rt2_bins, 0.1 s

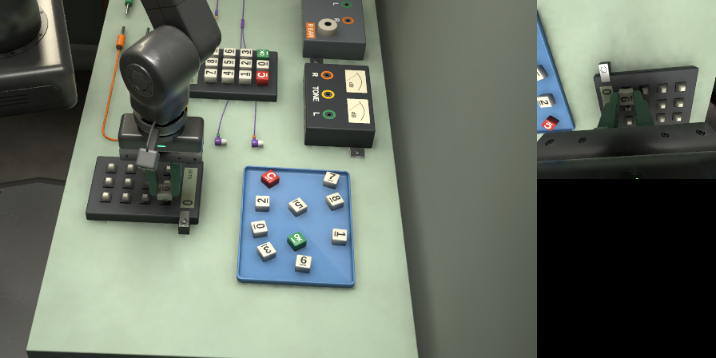R 271 -358 52, -1 0 -100, -96 27 0, 20. Camera 167 -1155 954, 21 64 -74, 97 -26 5

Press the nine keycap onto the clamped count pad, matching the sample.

0 128 128 126 128 128 128 255
